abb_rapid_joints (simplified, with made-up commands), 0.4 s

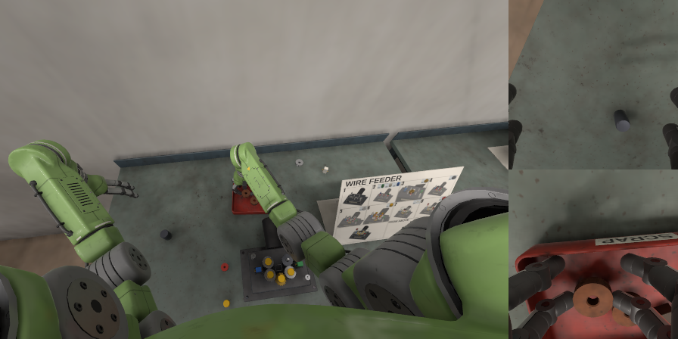R joints -22 2 37 54 142 114 -95, 494 -30 32, 0 0 -100, -19 -98 0, 46, tips 18 -31 147, 18 31 147, -18 23 147, -18 -24 147. L joints 34 -20 81 51 120 148 -155, 419 424 205, 0 0 -100, 49 -87 0, 126, tips 18 74 147, 18 -74 147, -18 -74 147, -18 74 147. Torso joints 843. Base. Head -8 58. Camera 102 -8 825, 52 -8 -85, -14 -99 0
T_ROB_R: MoveAbsJ [-22.0,1.7,37.1,54.5,142.2,114.3,-95.0], v10, fine, tool0;
T_ROB_R: g_MoveTo 46.5;
T_ROB_R: Set_thumb [18.3,-31.2,146.7];
T_ROB_R: Set_index [18.4,31.3,146.6];
T_ROB_R: Set_middle [-18.4,22.9,146.7];
T_ROB_R: Set_ring [-18.4,-24.2,147.0];
T_ROB_L: MoveAbsJ [33.8,-19.5,81.4,50.9,119.9,147.9,-154.7], v10, fine, tool0;
T_ROB_L: g_MoveTo 126.1;
T_ROB_L: Set_thumb [18.4,74.0,146.6];
T_ROB_L: Set_index [18.4,-74.1,146.5];
T_ROB_L: Set_middle [-18.4,-74.1,146.5];
T_ROB_L: Set_ring [-18.4,74.1,146.5];
Set_torso [842.8];
Set_base [0.0,0.0,0.0];
Set_head [-8.1,58.0];

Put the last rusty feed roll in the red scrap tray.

T_ROB_R: MoveAbsJ [-22.1,1.7,36.5,54.4,142.7,113.4,-94.6], v20, fine, tool0;
T_ROB_R: g_MoveTo 46.3;
T_ROB_R: Set_thumb [18.3,-31.5,147.0];
T_ROB_R: Set_index [18.4,31.0,146.9];
T_ROB_R: Set_middle [-18.4,3.5,140.0];
T_ROB_R: Set_ring [-18.4,-5.4,141.1];
Set_head [-8.2,57.8];
